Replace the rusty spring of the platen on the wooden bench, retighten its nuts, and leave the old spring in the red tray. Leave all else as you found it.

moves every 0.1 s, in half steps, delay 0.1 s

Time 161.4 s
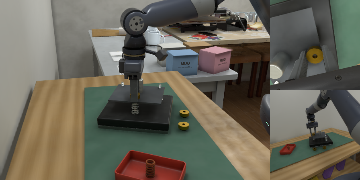C522 R499586447500600500465500406031e578502463

R504498500500608502500
R502498500500612502500
R502498500500614502500
R502498500500614502500
R502498500500612502500
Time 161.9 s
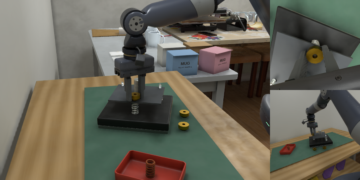C522 R499586447501600500404501473031e578502463

R502496500502612502500
R502496500502614502500
R502496500502610502500
R502496500502612502500
R502496500502612502500
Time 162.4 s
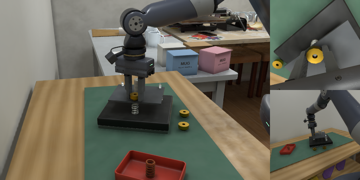C522 R499586447501600499428501570031e578502463

R502496500504610502500
R502496500504614502500
R502496500504614502500
R502496500504612502500
R502496500504612500500
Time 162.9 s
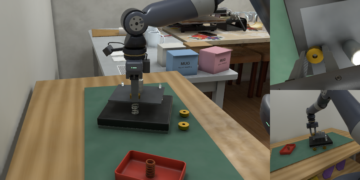C522 R499586447500600499525501597031e578501463

R502496500504610500500
R502496500502612500500
R502496500502614500500
R502496500502612500500
R502496500502610500500
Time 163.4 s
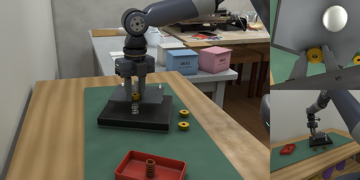C522 R499586447499600500598501518031e578501463

R502496500500612500500
R502496500500614500500
R502496500500612500500
R502496500500612500500
R502496500500600500500
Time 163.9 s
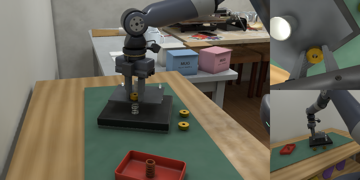C522 R499586447500600500572500431031e578502463

R504496500502588500500
R504496500502558500500
R504496500502528500500
hold
hold
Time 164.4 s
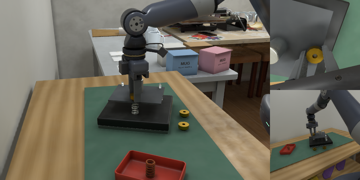C522 R499586447500600499534499406031e578502463

R502494500502498500510
R502494500502498500508
hold
R504500502
R504500502500492500500
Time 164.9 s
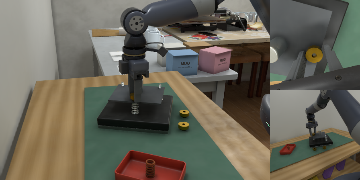C522 R499586447500600500535500406039e578502463

R502498502500456500500
R502498502500418500500
R502498502498398500500
R504498502498388500500
R504498502500388500500
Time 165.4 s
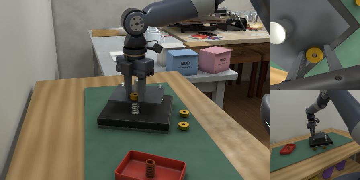C522 R499586447500600500588500453039e578501463

R502498500500388498500
R502498500500390498500
R502498502498390500500
R502498502498388500500
R504498502500388500500
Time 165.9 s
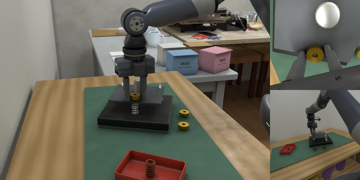C522 R499586447500600500585500552039e578502463

R504498502500388500500
R502496502500386498500
R502498502500388498500
R502498500500390500500
R502498500498390500500
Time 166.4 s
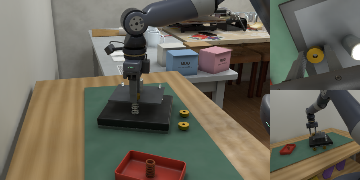C522 R499586447500600500497500600039e578501463

R504498502498388498500
R504498502500390498500
R502498500500400500500
R502498500500438500500
hold
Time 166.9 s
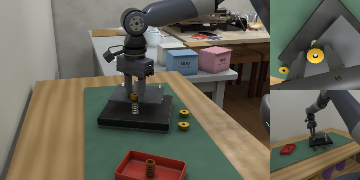C522 R499586447500600500421500561039e578502463

hold
R502498502500500500500
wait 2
R504498502500500502497
hold
R502498500500500500497
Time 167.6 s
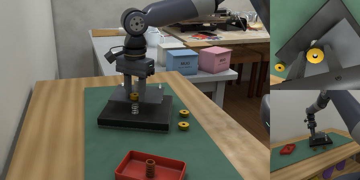C522 R500586447500600500420500560036e578501463

R502498500500500500497
hold
R504498502500500500497
R502498502
R504498500500500500497
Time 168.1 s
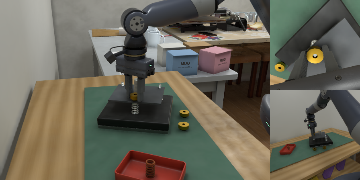C522 R499586447500600500420500560032e578502463

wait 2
R504498500498506500500
R504498500500532500500
R504498500500562500500
R504498500500586500500
R504498500500604502500
R504498500500610502500
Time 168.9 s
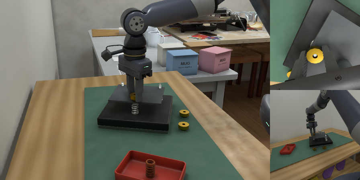C522 R499586447500600500468500595032e578501463

R504498500500614500500
R504498500500612500500
R504498500500612502500
R504496500500612502500
R504496500500616500500
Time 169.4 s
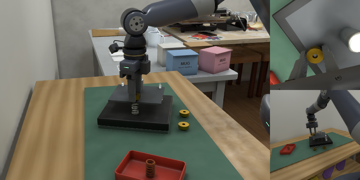C522 R499586447500600500558500581032e578501463

R504496500500612500500
R504496500500614500500
R502496500500612500500
R502496500502610502500
R502496500502598502500
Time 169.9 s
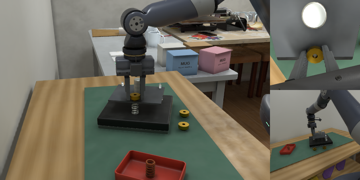C522 R499586447500600500600500491032e578501463

R502496500500578500500
R502496500500546500500
hold
hold
hold
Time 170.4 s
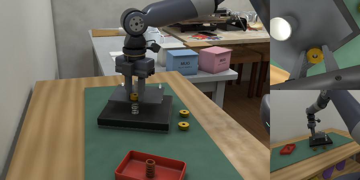C522 R499586447500600500584500446032e578502463

R502496500500526502500
R502496500500552502500
R502496500500562502500
R502496500500558502500
R502496500500538500500
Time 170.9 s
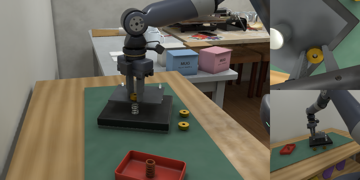C522 R499586447500600500559500420032e578501463

hold
hold
hold
R502496500500500502508
hold
hold
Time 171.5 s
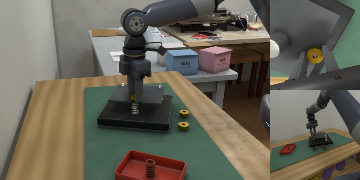C522 R499586447500600500550500413032e578501463

hold
hold
hold
hold
hold
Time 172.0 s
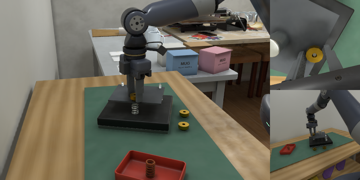C522 R499586447500600500550500413040e578501463

R502498502500486500500
R502498502500460500500
R504498502500432500500
R504498500500406500500
R502498500500404500500
